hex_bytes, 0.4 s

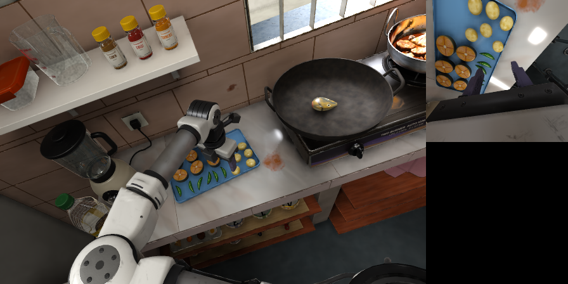R -119 629 390, 1 100 -1, 83 -1 -55, 60. Base. Camera 1382, -19 78 59, 97 24 0

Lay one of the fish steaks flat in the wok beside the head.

72F3D095B7FE800568738800800800
